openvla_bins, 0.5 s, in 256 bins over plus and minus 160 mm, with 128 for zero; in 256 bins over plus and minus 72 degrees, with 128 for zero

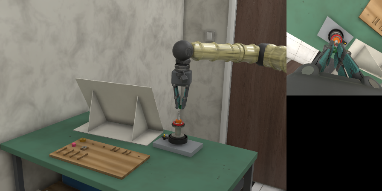R 163 35 1421, -1 96 26, -96 -8 26, 12. Base. Camera 614, 0 -96 -27

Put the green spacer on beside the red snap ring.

122 137 121 128 128 128 18 128 128 128
